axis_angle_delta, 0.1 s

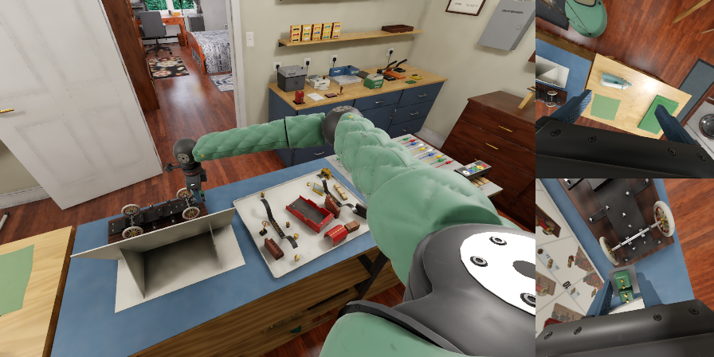R 817 -182 128, -1 0 -100, 92 -40 -1, 42. L 470 650 656, 0 0 -100, 0 100 0, 110. Base. Head -34 41. Camera 132 -43 789, 62 -42 -66, -56 -83 1

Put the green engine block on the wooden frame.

right position: 3.8 4.7 -0.6; rotation: 0.03 -0.02 1.00 10.0; gripper: 3.1
left position: 0.0 0.1 0.0
base: 0.0 0.0 0.0
